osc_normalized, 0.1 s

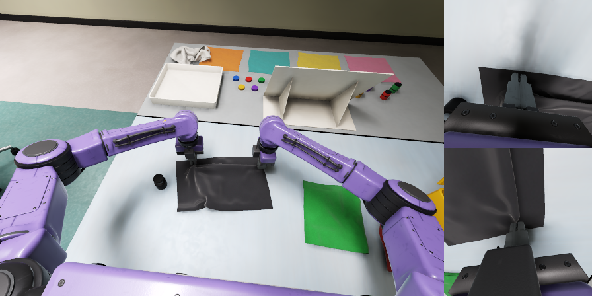R 526 -107 23, 0 0 -100, 99 12 0, 2. L 523 162 21, 0 0 -100, 16 -99 0, 3. Base. Head 6 54. Camera 121 7 684, 58 6 -81, 10 -100 0

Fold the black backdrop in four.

[0.001, -0.001, -0.004, 0.000, 0.000, 0.000, 0.96, 0.002, 0.000, -0.003, 0.000, 0.000, 0.000, 0.97, 0.000, 0.000, 0.000, 0.000, 0.000]
